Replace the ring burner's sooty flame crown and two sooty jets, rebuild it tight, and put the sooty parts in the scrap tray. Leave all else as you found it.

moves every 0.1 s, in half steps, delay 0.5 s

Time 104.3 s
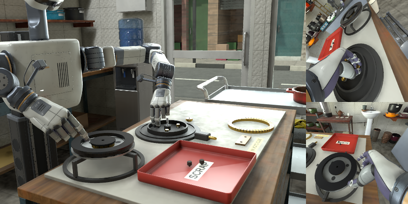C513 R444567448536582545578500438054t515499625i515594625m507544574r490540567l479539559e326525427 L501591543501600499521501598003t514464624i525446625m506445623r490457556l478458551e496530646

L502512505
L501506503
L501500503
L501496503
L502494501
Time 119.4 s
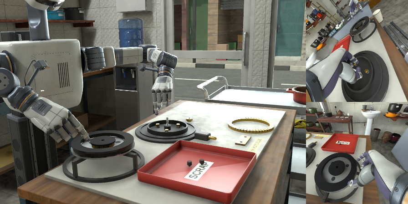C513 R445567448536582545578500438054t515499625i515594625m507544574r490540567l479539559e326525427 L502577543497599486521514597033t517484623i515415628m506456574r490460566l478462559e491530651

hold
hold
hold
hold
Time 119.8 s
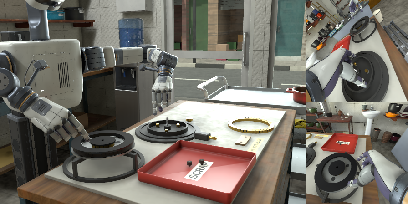C513 R445567448536582545578500438054t515499625i515594625m507544574r490540567l479539559e326525427 L502577543497599486521514597069t515510624i515396624m506456574r490460566l479461559e491530651

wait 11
R496510500500506500500 L496498489498494504500t500496501i500502501
R494520499500510500500 L488498477499486508500t500490501i500511501
R491526500500514500500 L482496461499478513500t500491501i500510501
R491522500500512500500 L477496450498472514500t500493500
R494516499 L473494444496466518500t500494501i500504501
L471496443495464520500t500499500i499500500
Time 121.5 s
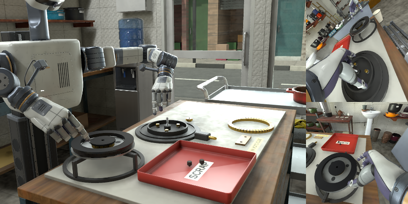C513 R445567448536582545578500437054t515499625i515594625m507544574r490540567l479539559e326525427 L502577542496599486520514597070t515511623i515396624m506456574r490460566l479461559e491530651

L469494442495464520500i500499500
L470494440495464520500t500501500
L472494441495464520500
L472494441495464520500
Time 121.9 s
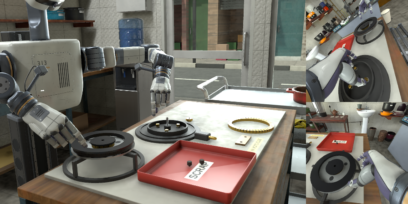C513 R443572448539582542573500431054t515499625i515594625m507544574r490540567l479539559e325527427 L498576534490598483502517599054t515501624i515406625m506456574r490460566l479461559e495529647

L471494443495464520500
L469494442495462522500e536492435
L471496443495462522500
L472496441497464521500
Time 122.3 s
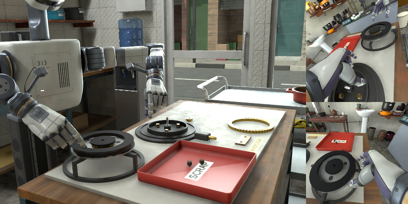C513 R443572448539582542573500431054t515499625i515594625m507544574r490540567l479539559e325527427 L492575522481596477476518595055t515501624i515405625m506456574r490460566l479461559e502528639

L471496443497464521500
L470494440495464520500
L469494442495464520500
L469494442495464520500
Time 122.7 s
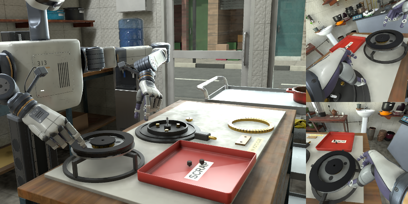C513 R443572448539582542573500431054t515499625i515594625m507544574r490540567l479539559e325527427 L486574511475592469452516586055t515501625i515405625m506456574r490460566l479461559e509527627

L470496445495464520500
L473496448496468518500e510508406
L479498460498474514500e506502424
L485496471498482510500
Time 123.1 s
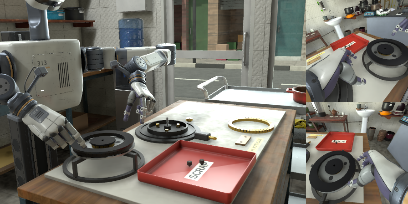C513 R443572448539582542573500431054t515499625i515594625m507544574r490540567l479539559e325527427 L480573499471587461431510572055t515501625i515405625m506456574r490460566l479461559e515529610

L491500485499490506500
hold
hold
hold
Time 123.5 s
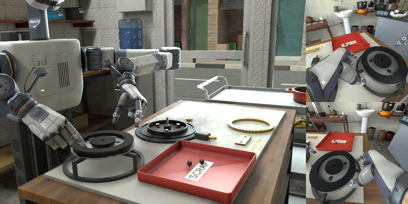C513 R443572448539582542573500431054t515499625i515594625m507544574r490540567l479539559e325527427 L475572489470583453417502556055t515501625i515405625m506456574r490460566l479461559e517531593

hold
hold
hold
hold
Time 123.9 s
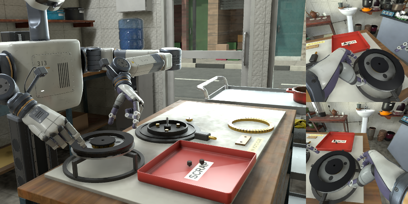C513 R443572448539582542573500431054t515499625i515594625m507544574r490540567l479539559e325527427 L473572487470582451415500552055t515501625i515405625m506456574r490460566l479461559e517532589

hold
R499514502 L499512502
R499528502 L498528504
R498544504 L498544504
R499548502 L500548500
R500544500 L500544500
R502534501 L498534499
R507522508 L493522490
R514514517 L489512480e497504468
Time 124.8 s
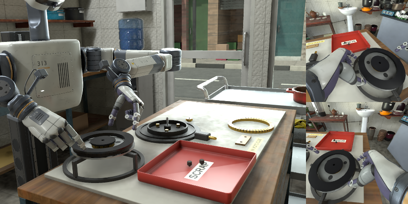C513 R443575448539582542573500431054t515499625i515594625m507544574r490540567l479539559e325529427 L473575487470582451415500552055t515501625i515405625m506456574r490460566l479461559e517535590

R518504519498500499500 L488506479
R515502516 L489502482
R511500514 L489500486
R510498516 L487498485i501501500
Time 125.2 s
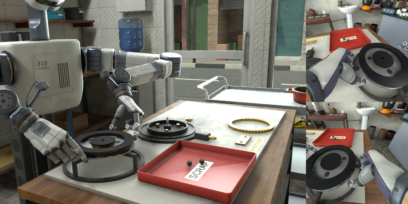C513 R443583448539582542573500431054t515499625i515594625m507544574r490540567l479539559e326531427 L473583487470582451415500552055t515501625i515405625m506456574r490460566l479461559e517539589

R511498518 L486498483t504500500
R513498519t504501500 L486498483t505499500i503503501
Rt505502500i505496502r500500499 L487496485t506498501i505506502
Rt506502500i506495502 L487496490498504499500t507497501i506508503
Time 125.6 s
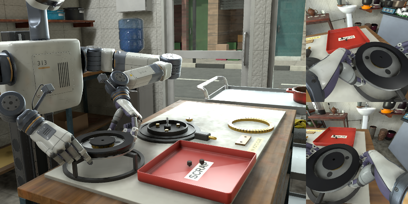C513 R446584451540582541572500431056t514499624i514595625m507544574r490540567l479539559e330532425 L471584484470582451414500552056t512501624i514404625m506456574r490460566l479461559e517540584

Rt507502501i507493503 L488494492t508497501i507510503
R507496519t508502501i507491503 Lt509497501i508512503
Rt509503501i508490503 Lt505497501i505508503
R507486519t508504501i507493502 L488484492t504497501i505506502m500500499r500499499l500500499
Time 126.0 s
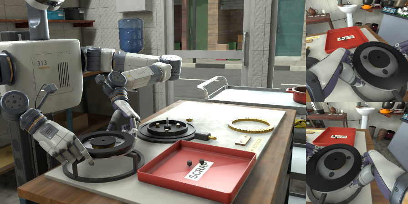C513 R447585452540582540571500430058t511498624i511598624m507544574r490540566l479539559e332532425 L470585482471582451414500550059t511502624i511400623m506456574r490460566l479461559e516540581

R507468519t505503501i505495502e511480496 L488466492i504506502
R512454523t504503501i504496502m500500499r500500499l500501499e511480496 L491454496t504497501m500500498r500500498
R515456529e521484492 L496456505
R527468547501496498500e543492488 L509466524
R545482571e574496481 L527480547498508499500
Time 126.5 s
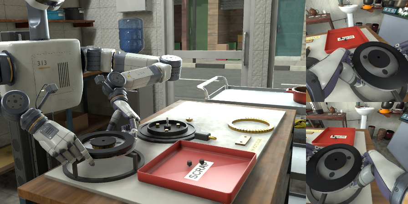C513 R447585452540582540571500429058t511498624i511599624m507544574r490540566l479539559e332532425 L470585482472582451413500550060t511503624i511399624m506456574r490460566l479461559e516540581

R562488596501496498500e611502478 L547488570
R572492612499498497500e638508486 L560492586498510499500e487478646
R577492620 L563492594497510501500
R576492622499498497500 L562492596498510499500
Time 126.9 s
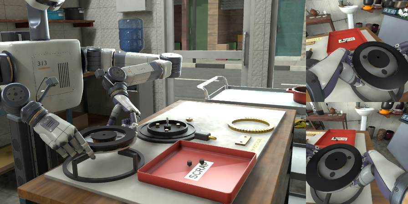C513 R448578453540582540571500429058t509499624i511602624m507544573r490540565l479540558e334529424 L471579483472582451413500550060t510502624i511398623m506456572r490460564l478461558e517536584

R577492620e666512522 L562494596498510499500
R578494619501498498500e659510532 L561494593498512499500
R578492619501498498500e655508546 L563494594
R579492621e651504559 L563492594498510499500
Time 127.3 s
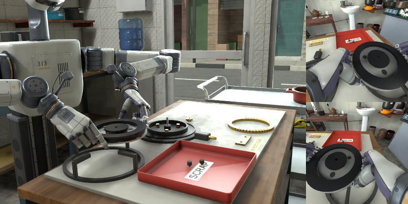C513 R459578468541582540569500428058t509499624i511602624m507544573r490540565l479540558e356531421 L483578498471583452414500551060t509502624i511398623m506456572r490460564l478461558e515533611

R577492620499498497500e643506571 L563494594498510499500
R577494620499498497500e633504580 L563492594496512498500
R575494615501498498500e619508587 L561494589
R571496609501498498500e605506589 L557496583498510499500
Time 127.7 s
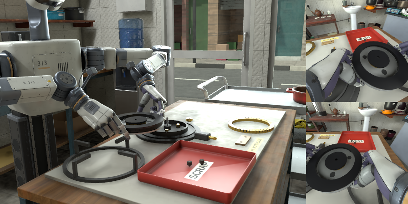C513 R473578488542582539567501426058t509499624i511602624m507544573r490540565l479540558e385534426 L497578517469582452415499553060t509502624i511398623m506456572r490460564l478461558e502531639

R561500593e583504579 L544500568
R545504571 L528506545498508499500
R528506545499496497500 L510506522
R514500526 L497502503
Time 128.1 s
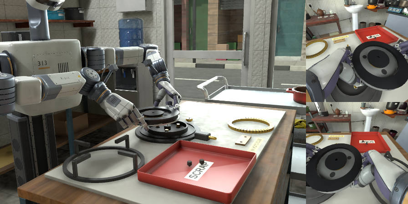C513 R487578508543582538566500425058t509499624i511602624m507544573r490540565l479540558e409535440 L512578537468582453417499556060t509502624i510398623m506456572r490460564l478461558e486529655

hold
hold
hold
hold
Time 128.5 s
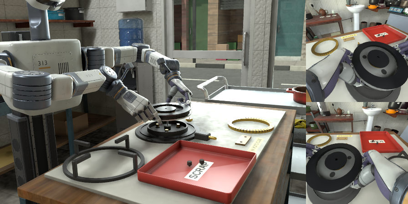C513 R497580523543582537565501424058t509499624i511602624m507544573r490540565l479540558e421537451 L522579551467582453418499557060t509502624i510397623m506456572r490460564l478461558e479529660

hold
hold
hold
hold
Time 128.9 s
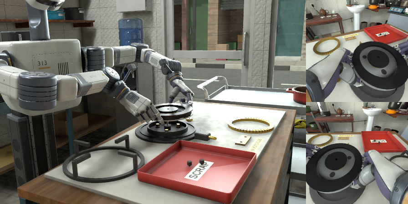C513 R497580524543582537565500424059t509499624i511602624m507544573r490540565l479540558e421537452 L523580552467582453418499557060t509502624i511397623m506456572r490460564l478461558e479529660

R501494513 L483498490
R495498515 L477500492
R495506515 L477508492
R501514513 L480514491
R503516512 L485518489
R506510511 L488514488
R504502511
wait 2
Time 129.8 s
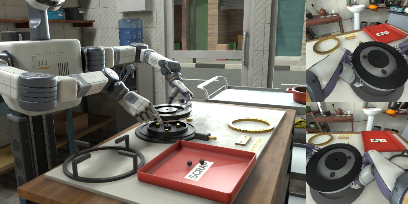C513 R496582524543582537565500424058t509499624i511602624m507544573r490540565l479540558e421539452 L521581552467582453418499557060t509502624i511397623m506456572r490460564l478461558e478529661

hold
L486496487
hold
hold
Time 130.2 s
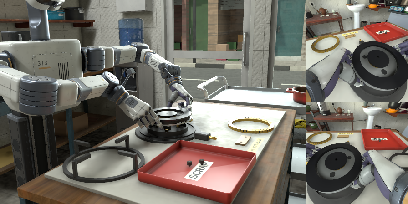C513 R496585524543582537565500424059t509499624i511602624m507544573r490540565l479540558e421540452 L522584552467582453418499557060t509502624i511398623m506456572r490460564l478461558e479529661

hold
R506494511 L485496489
R506498511 L488500488
R506508511 L488510488
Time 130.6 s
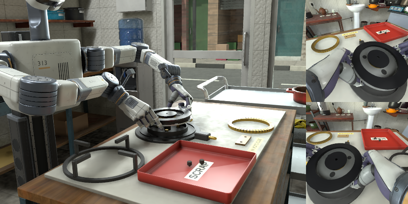C513 R496585524543582537564500424059t509499624i511602624m507544573r490540565l479540558e421540452 L521585552467582453418500557060t509502624i511398623m506456572r490460564l478461558e479529660

R506516511 L488518488
R506520511e504508506 L485522489
R503518512e504506506 L485520489
R503512512e504504506 L485516489
R503508512e504504506 L486512487
R504502511
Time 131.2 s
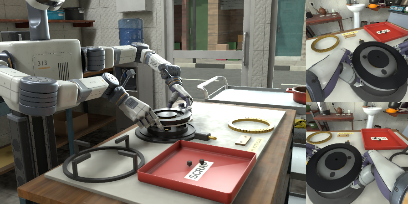C513 R496587524543582537564500424059t509499624i511602624m507544573r490540565l479540558e421542452 L522586552467582453418499557060t509502624i511397623m506456572r490460564l478461558e480529660

hold
R506500511
hold
hold
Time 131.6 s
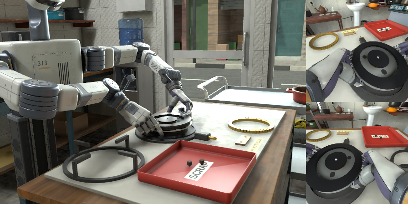C513 R496591524543582537565500424059t509499624i511602624m507544573r490540565l479540558e421543453 L522591552467582453418499557060t509502624i511397623m506456572r490460564l478461558e481529659

R506502511t505508501i504487503m500500499r500500499 L486500487t505492501i505513503
R504502511t505518501i505478503m500500497r500500497l500500498 L489500491t505483501i505522504m500500498r500499498l501500498
R494502499t505529500i505468502 L497500501t505474500i505531503m500500497r500500497
R484498486t505529500i505469502m500500497l501500498 L510496511r500500498
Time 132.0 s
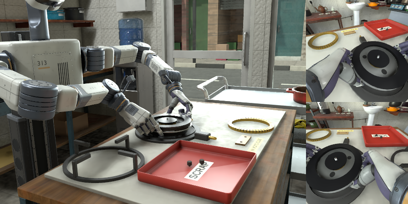C513 R496591524543582537565501424059t510499624i511602624m507544573r490540565l479540558e421543452 L522591552467582454418499557060t510502624i511397623m506456572r490460564l478461558e481529659

R480496480t504517501i504482502m499500500l501500500 L515494516t504485501i504517502m500501500
R483492484t502492501i502506501m500500503r500500502l500500502 L512490517t502508501i502496501m500500503r500500502l500500502
R488480492t501475500i501522499m500499504r500501503l500499503e492482488 L508480512t502521500i501482499m500500505e488508508
R494468495t501475498i500522497m500500504r500500502e499472493 L504466506t503521499i501481498r500500502
R496458498500500500500i500511498r500500502 L500456500t501512498i500489498r500500502l500500502
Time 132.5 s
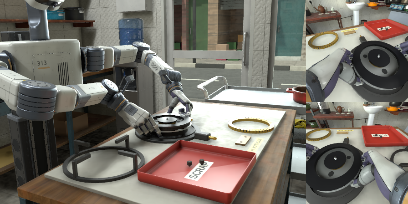C513 R494591523543582538565500424035t513513625i513583626m507544570r490540562l479540556e419544451 L523591554467582454418499558038t512488625i513414626m506456570r490460562l479461557e480529660

R501450498t500500499i500498499l500500501 L500450500t500499499i500502499r500500502
R501454498499500502500t500513502i500487502m500500499r499500500l500501500 L503454499501502498500t500487502i500514502m500500499r500500501l501500500
R503466497497500503500t500505500i500496500m500501500r500500501 L503466499503500497500t500496500i500504500m499500500r500500501l501500500
R505484498496500505500t501515501i501487501m500500499r500500499 L503484497506500496500t501484501i501514501m500500499r500500499l500500499
